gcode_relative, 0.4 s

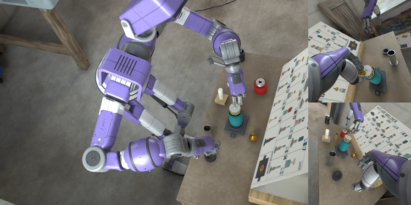R 382 -293 183, 1 0 -100, 71 71 0, 58, tips 15 10 124, 24 84 126, 6 83 125, -10 40 66. L 433 -34 186, 1 -3 -100, -50 86 -3, 18, tips 15 -26 124, 24 -59 125, 7 -60 125, -10 -43 56. Base. Camera 709 -817 1527, -38 42 -82, 91 35 -23

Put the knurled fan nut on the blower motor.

T2 G91 G1 X0.9 Y-17.8 Z6.2 A0.0 B0.0 C0.0 S3.1
T2 M100 (thumb) 1.0 0.4 -0.2
T2 M100 (ring) 0.0 -1.0 0.1
